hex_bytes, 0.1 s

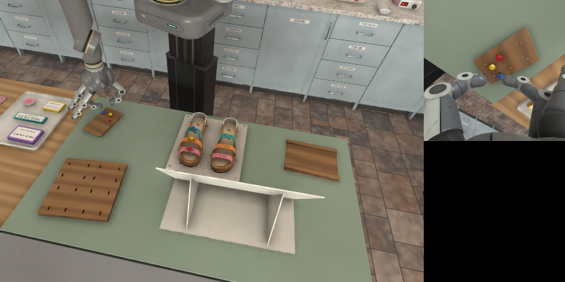R -382 773 861, 0 100 0, -86 0 -50, 27, tips 0 -27 158, 30 125 157, 0 24 160, -30 125 157. Base. Camera 847, 4 75 66, 100 -6 0

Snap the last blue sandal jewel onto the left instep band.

79A83685E80B7F87C4D1D800800800800800800800800800800800800800800800
